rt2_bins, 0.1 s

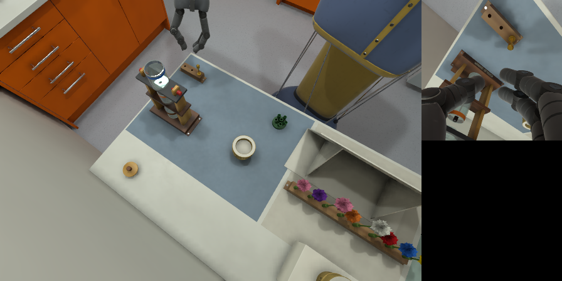R 587 -395 206, 36 17 -92, -77 61 -19, 20, tips 0 -22 177, 15 21 178, -15 21 178. Base. Camera 885 101 782, -18 -27 -94, -76 65 -4

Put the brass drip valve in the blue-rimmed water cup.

0 126 127 121 138 134 121 221 128 128 128 128 128 128 128 128 128 128 128 128
